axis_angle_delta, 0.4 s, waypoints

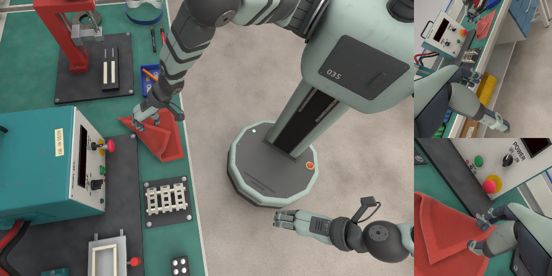R 437 -425 50, 0 1 -100, 79 -61 0, 28, tips 13 19 104, 20 60 105, 5 60 105, -8 34 55. L 446 91 121, 0 -1 -100, -26 96 -1, 81, tips 13 10 103, 18 -89 104, 3 -89 105, -11 -90 102. Camera 637 -78 760, -35 -22 -91, -58 81 3

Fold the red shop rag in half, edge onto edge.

right position: -1.5 4.4 -0.2; rotation: -0.03 0.01 1.00 3.9; gripper: 2.8; thumb: 0.0 0.0 0.0; index: 0.0 0.1 0.0; middle: 0.1 0.0 0.0; ring: 0.0 0.0 -0.1
left position: 0.0 0.0 0.0
